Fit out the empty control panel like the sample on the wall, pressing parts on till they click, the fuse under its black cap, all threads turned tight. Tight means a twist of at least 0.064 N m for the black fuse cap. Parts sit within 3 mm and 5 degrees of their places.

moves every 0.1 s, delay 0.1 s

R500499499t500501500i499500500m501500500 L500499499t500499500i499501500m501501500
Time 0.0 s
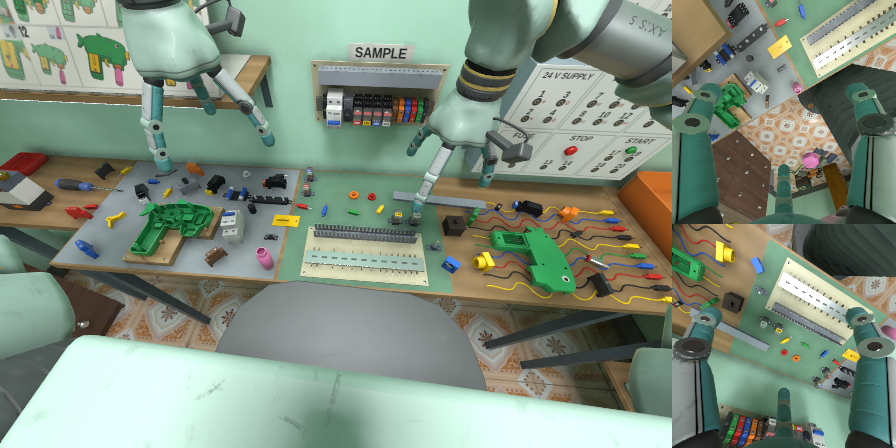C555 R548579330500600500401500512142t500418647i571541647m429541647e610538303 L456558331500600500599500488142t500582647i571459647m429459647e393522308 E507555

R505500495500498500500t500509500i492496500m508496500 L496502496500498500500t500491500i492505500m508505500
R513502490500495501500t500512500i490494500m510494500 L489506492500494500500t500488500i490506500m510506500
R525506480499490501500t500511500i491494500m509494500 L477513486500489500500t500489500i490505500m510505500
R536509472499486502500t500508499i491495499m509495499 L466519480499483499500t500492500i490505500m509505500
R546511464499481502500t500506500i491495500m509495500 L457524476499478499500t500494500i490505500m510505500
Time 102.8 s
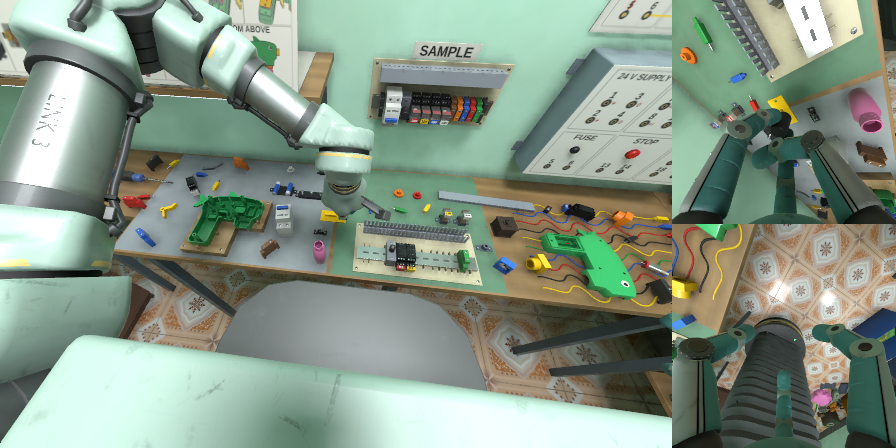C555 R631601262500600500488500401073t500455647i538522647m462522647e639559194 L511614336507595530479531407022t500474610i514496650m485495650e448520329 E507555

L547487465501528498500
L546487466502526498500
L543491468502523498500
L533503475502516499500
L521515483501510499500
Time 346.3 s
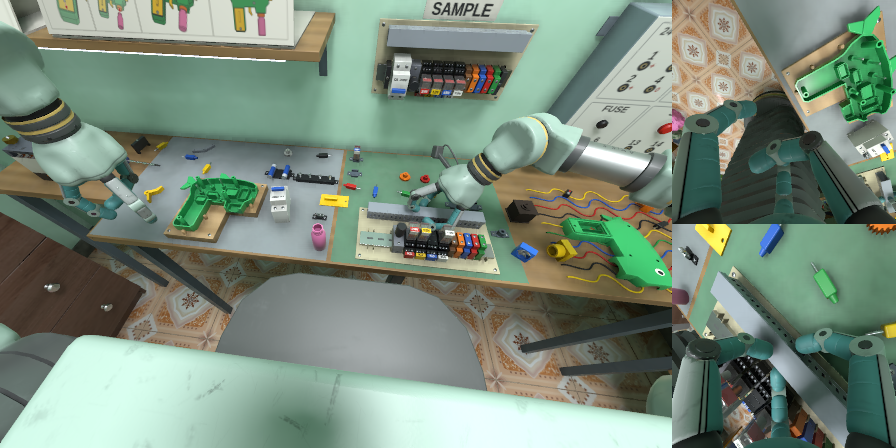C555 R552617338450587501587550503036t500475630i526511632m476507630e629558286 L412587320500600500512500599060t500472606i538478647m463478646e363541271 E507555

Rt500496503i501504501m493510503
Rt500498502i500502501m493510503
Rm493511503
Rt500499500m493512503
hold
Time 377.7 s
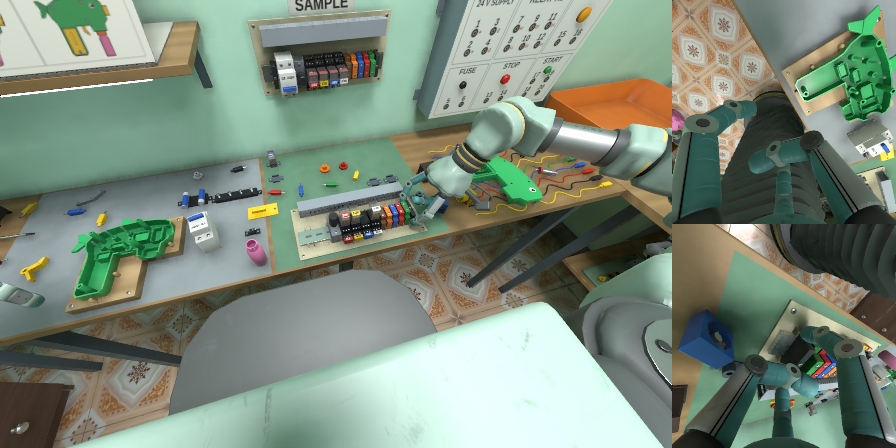C555 R550618341458591492413458476045t500527606i529513650m470514650e629558302 L386586280500600500474500596060t500472606i538478647m463478646e358540216 E485555

hold
Ri508505500m493504500
Ri515509500m487508500
Ri515509499m484509499
Rm490507499
Ri500502498m500502498
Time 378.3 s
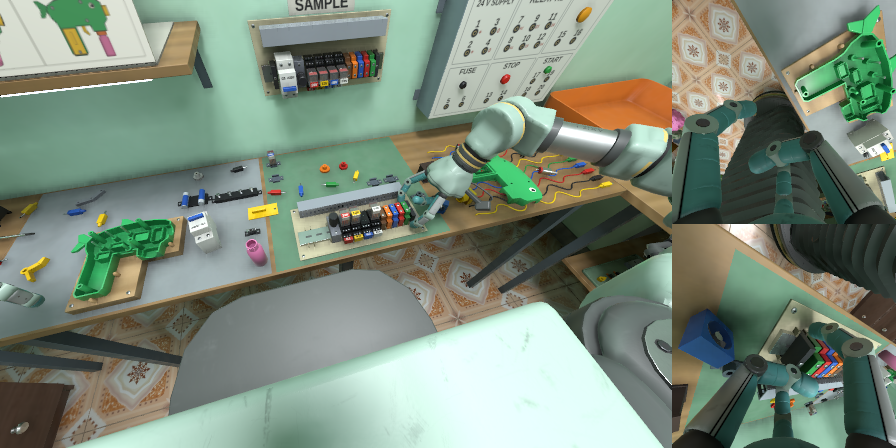C555 R550617342458591493413458476064t500527606i542521649m458521650e630558302 L386586280500600500474500596060t500472606i538478647m463478646e359540216 E485555

Ri495500498m505500498
Ri494499498m505499498
hold
hold
R501491499
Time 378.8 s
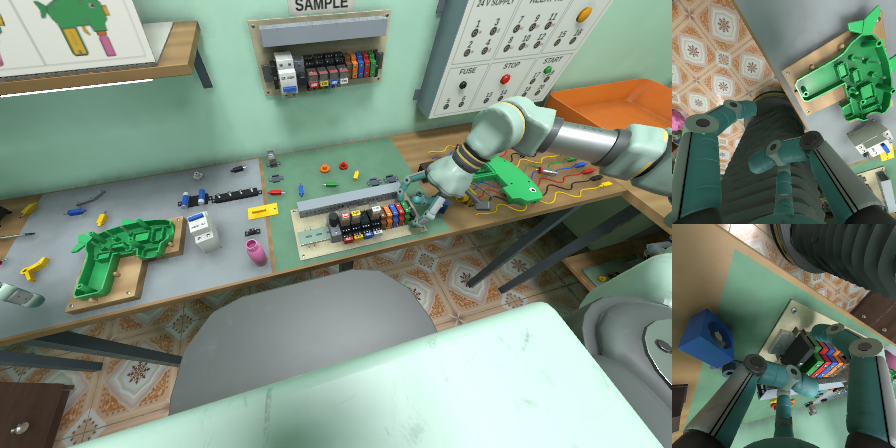C555 R550617342458591492413458476060t500527606i538521647m462521647e630558302 L386586280500600500474500596060t500472606i538478647m463478646e358540216 E485555

R501481499500500499500
R499472499501500493500
R497471498503500484500
R494478497505499474500
R494487497506499468500e462476544
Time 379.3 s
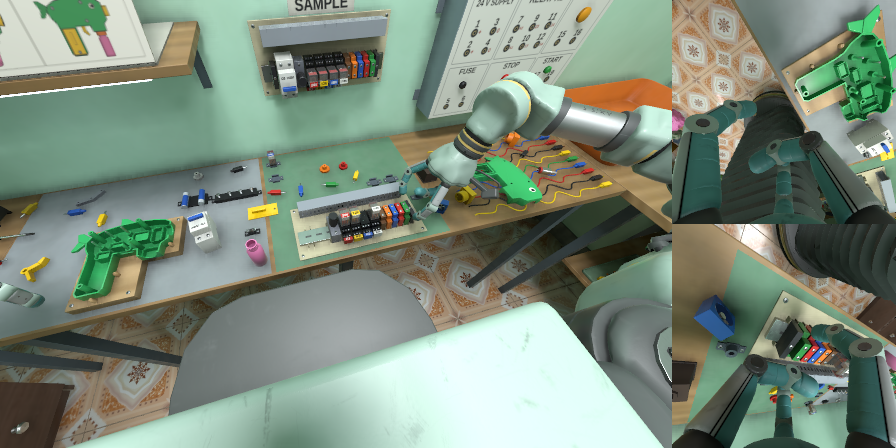C555 R550609341469595494408469475060t500527606i538521647m462521647e628555305 L386586280500600500474500596060t500472606i538478647m463478646e358540216 E485555

R495497498505500473500
R497503499503500482500
R500505499
R501503499501500497500
hold
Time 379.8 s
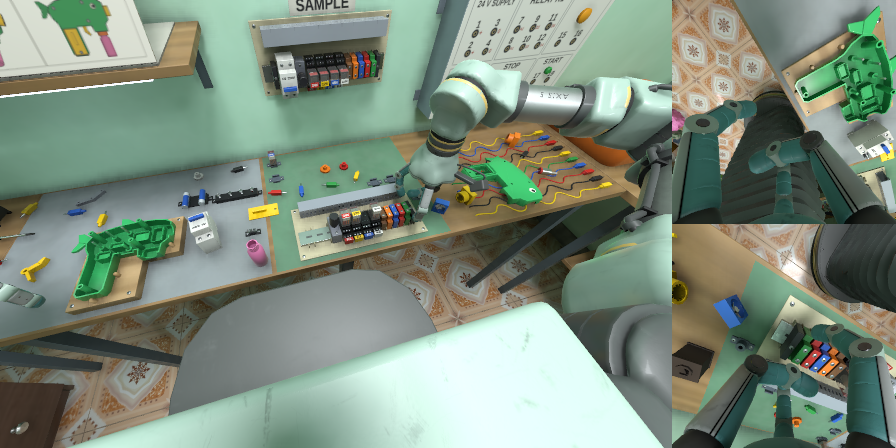C555 R549609341500600500403500474060t500527606i538521647m462521647e616548318 L386587280500600500474500596060t500472606i538478647m463478646e359540216 E485555

hold
hold
Ri492496500m508496500
Ri488493501m513493501
Ri488493501m513493501
Ri487493500m513493500
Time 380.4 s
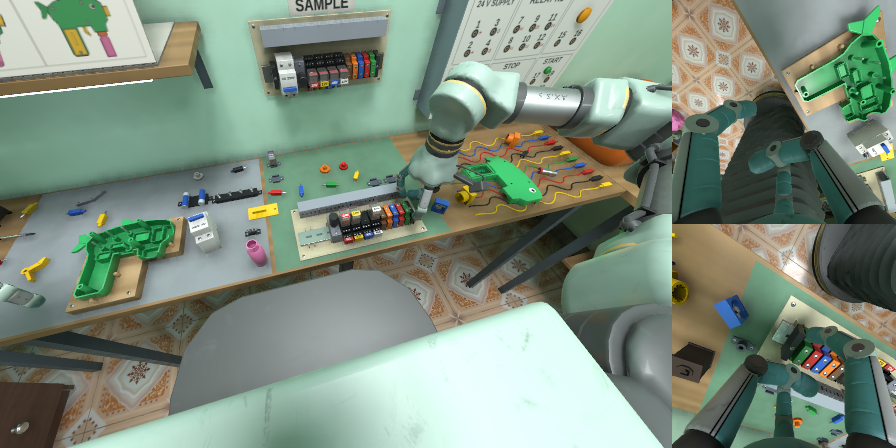C555 R549609341500600500403500474045t500527606i528516648m472516648e616548318 L386587280500600500474500596060t500472606i538478647m463478646e359540216 E485555

Ri490494499m510495499
Ri493496499
Rm503498499
hold
hold
hold
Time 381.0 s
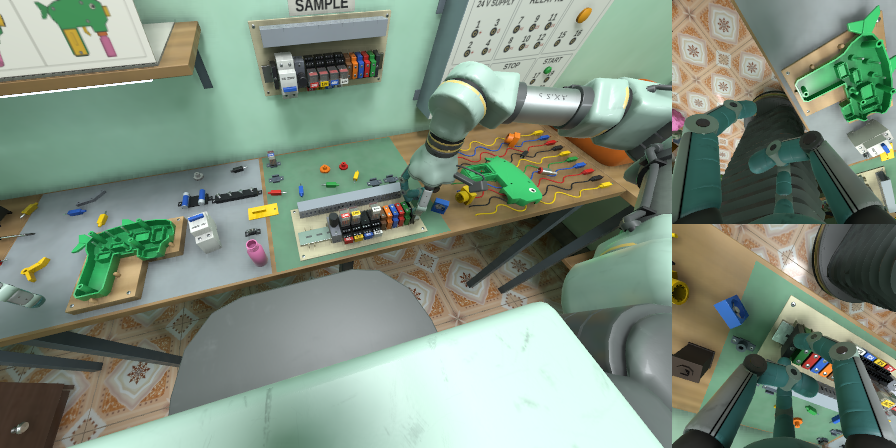C555 R549609341500600500403500474030t500527606i519510647m482511647e616548318 L386587280500600500474500596060t500472606i538478647m463478646e359540216 E485555

R501501499
R501504499
R501506499
R500506499
R500507499
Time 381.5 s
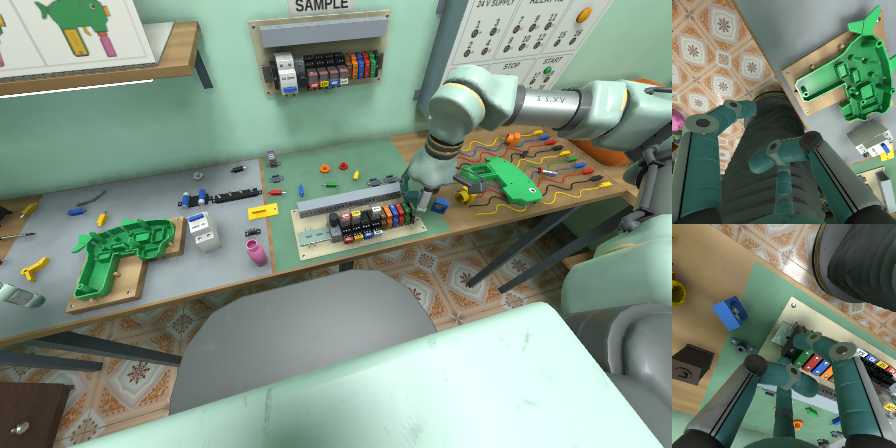C555 R549610341500600500403500474030t500527606i518510647m482510646e616549318 L386587280500600500474500596060t500472606i538478647m463478646e359540216 E485555

R501509499i500501501
R501511499i500503501m499502502
R502512500i501505502m498504503
R502514500i501506504m498506504
R502500500i500507504m498507504
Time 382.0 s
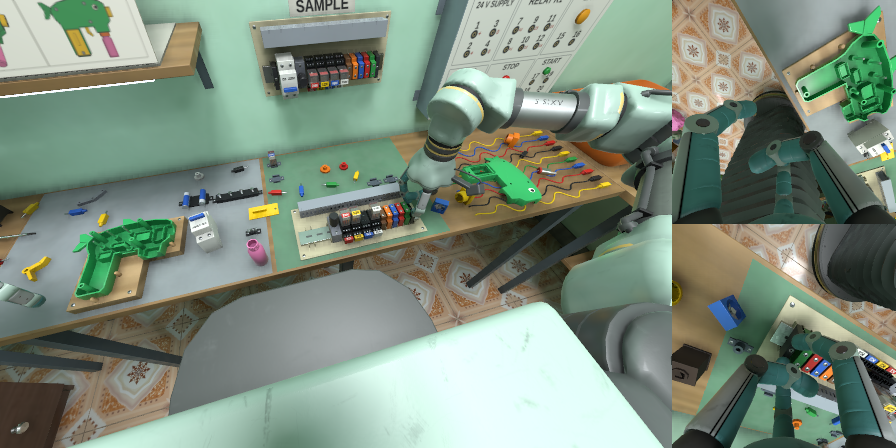C554 R549611342499600501403499474028t500527606i518509645m483509645e616550319 L386587280500600500474500596060t500472606i538478647m463478646e359540217 E485555

hold
hold
R500502499500500500500i502500499m498499499
Ri502499497m497498497
Ri503499497m495498497
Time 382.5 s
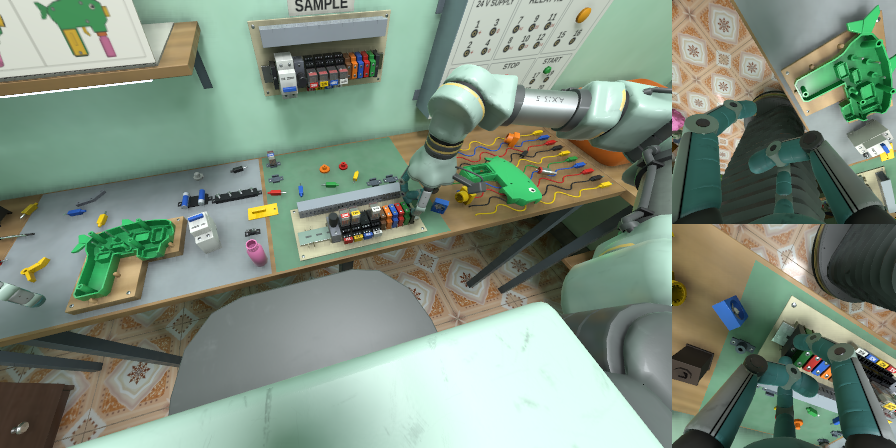C555 R549610341499600500403499474029t500527606i518511647m483511647e616550318 L386587280500600500474500596060t500472606i538478647m463478646e359540216 E485555

R502495498500499499500i503499498m495498497 L504499504501500500500
R503484498500498499500i502500501m496499500 L511501513502500501500
R508474497500490500500i500500502m501501502 L521503526505500502500
R518472494500476500500i498501502 L531506540508500502500
R522477493500471500500m504501502 L532506541508500502500
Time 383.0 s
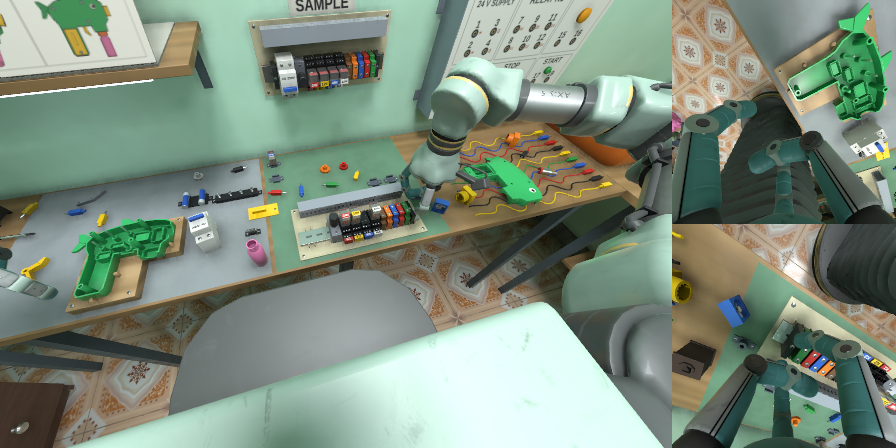C555 R550607341500600500405500470033t500527606i521510646m478509645e617547318 L389587284499600502474497596060t500472606i538478647m463478646e359538220 E485555

R516487494500479500500 L522504526
Rm502500500 L510501510503500500500
hold
hold
R511490496500483500500 L515502520505500501500
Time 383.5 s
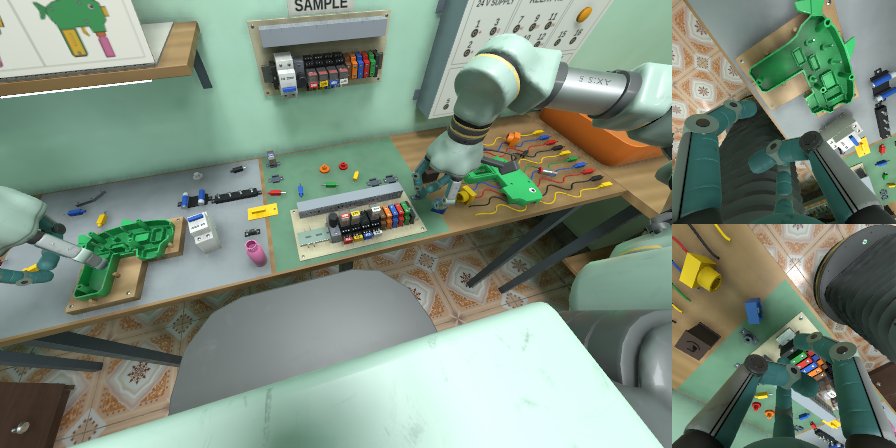C555 R555601339500600500416500446030t500527606i518511646m482510647e621545313 L397589295497599510474490596060t500472606i538478647m463478646e360533231 E485555

R522482494500465500500 L531504541510500503500
R532477491500452500500 L544507558514500504500
R533479490500449500500 L547507561516500504500
R533480489500448500500 L547508561517500504500
R531481490500450499500 L547507561518500504500
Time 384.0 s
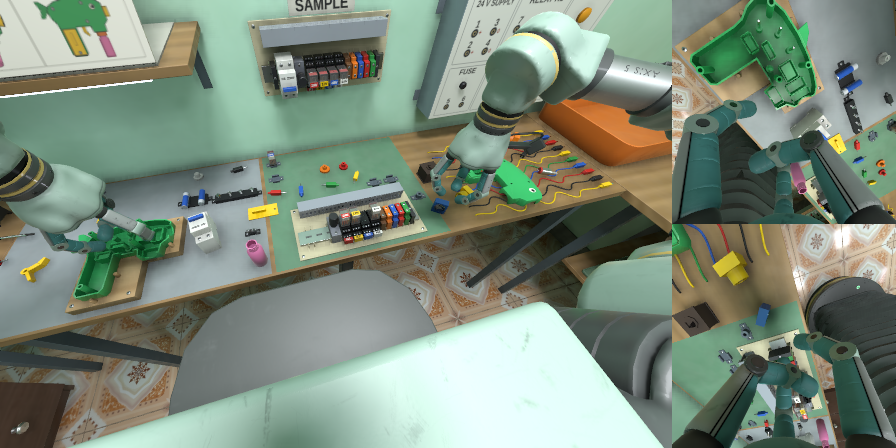C555 R566594336499600500459500409030t500527606i518511646m482510646e629543302 L411592316492596526475473593060t500472606i538478647m463478646e367529255 E485555

R528482490500455499500 L546508561518500504500e534498564
R524484492500462499500 L546508561519500504500e538500562
R519488493500471500500 L546509561519500505500
R514491495500479500500 L546509561518500505500
R508494496500488500500 L546511562517500504500
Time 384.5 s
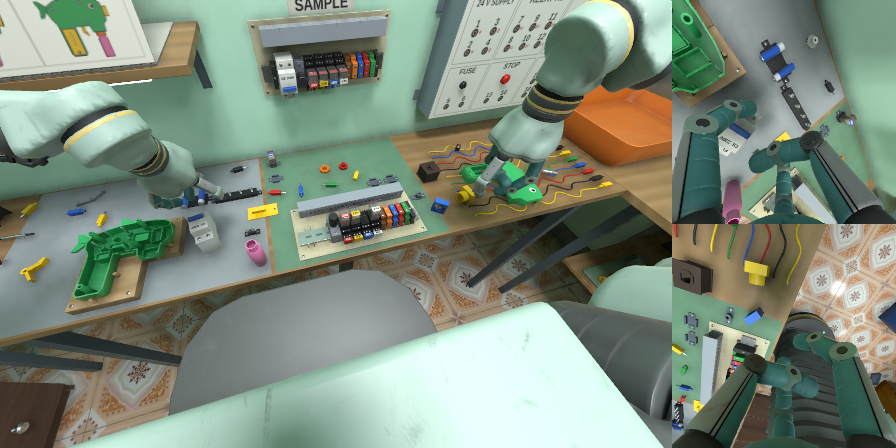C555 R577587333500600500518500402030t500527606i518511646m482510646e634544293 L432596344486585550477448582060t500472606i538478647m463478646e384529282 E485555

R503496498500494499500 L545513561516500504500
R500498498 L542515559515500503500
L539516555513500503500
L532515548511500503500
L525513540509500502500
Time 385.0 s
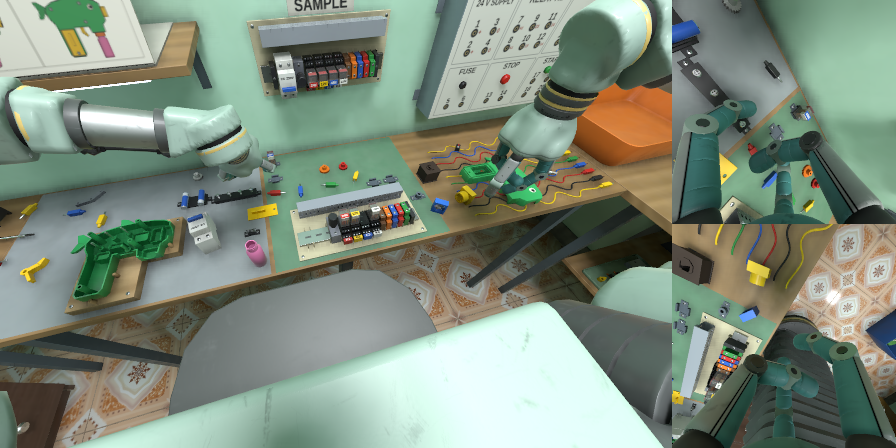C555 R579586332500600500526500403030t500527606i518511646m482510646e634544292 L451603371481572567481431569060t500472606i538478647m463478646e405538302 E485555

L514511529e525515515
R499498499 L506509520504500501500e515513509
L501504510e509506505
hold
hold
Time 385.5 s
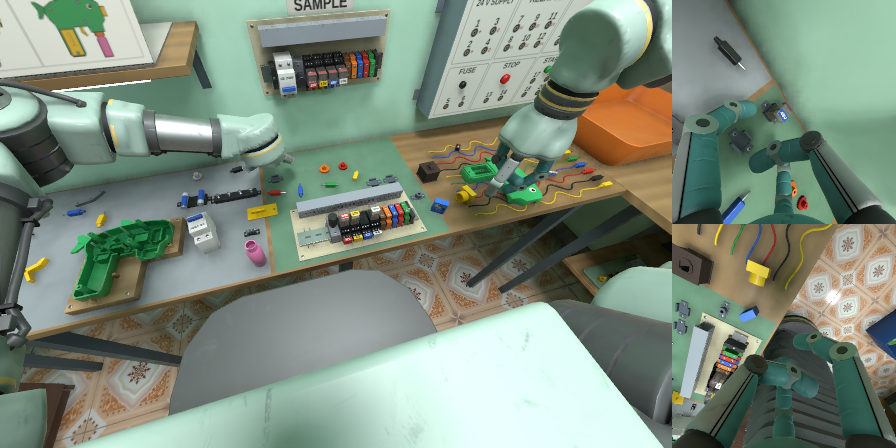C555 R579586332500600500526500403030t500527606i518511646m482510646e634544292 L456607382480567571482426564060t500472606i538478647m463478646e412543306 E485555

hold
hold
hold
hold
R498498498
hold
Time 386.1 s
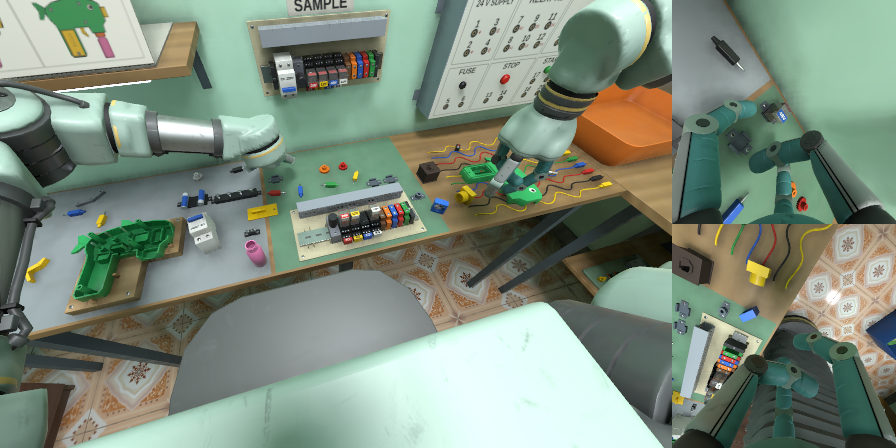C555 R579587332500600500526500403030t500527606i518511646m482510646e634544292 L456607383480567572482425564060t500472606i538478647m463478646e412543306 E485555

hold
hold
L498507508
L496514516500501499500
L495518520
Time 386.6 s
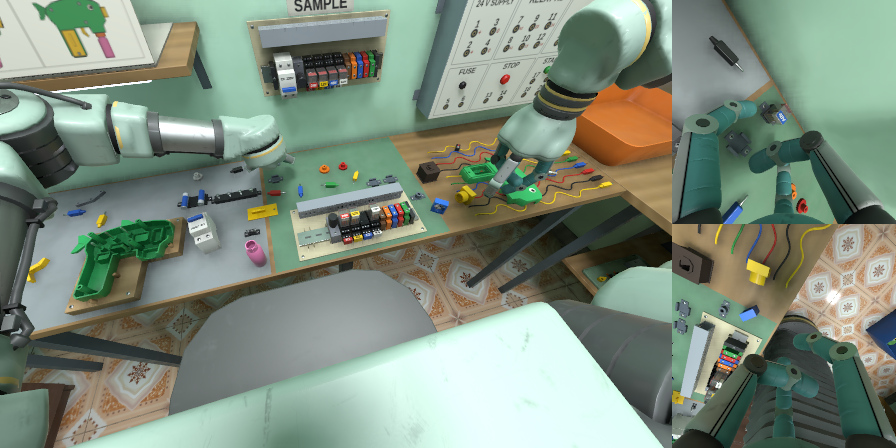C555 R578586332500600500526500403030t500527606i518511646m482510646e634544293 L456610385480567572482426564060t500472606i538478647m463478646e412545307 E485555

L495514517500501500500
L497508509
L498503503
hold
hold
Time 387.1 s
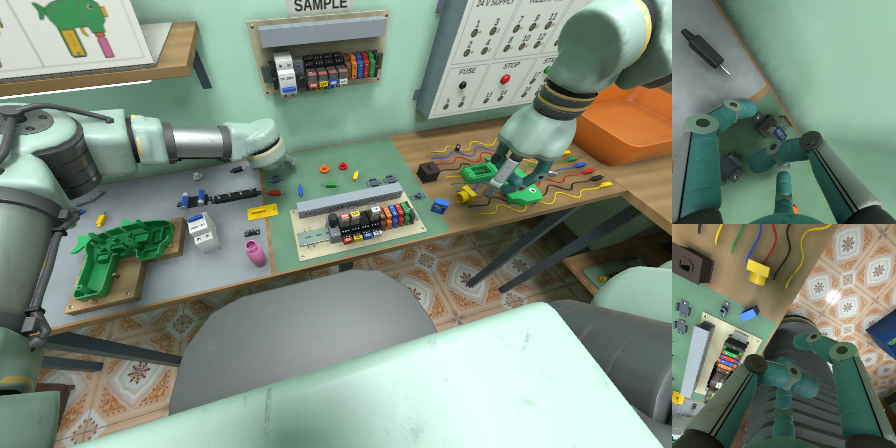C555 R578586332500600500526500403030t500527606i518511646m482510646e634544293 L455614390481567572483426565060t500472606i538478647m463478646e413550307 E485555

hold
Li492505500m509506500
Li492505504m508505504
Li491505503m508505503
Li491505503m509505503
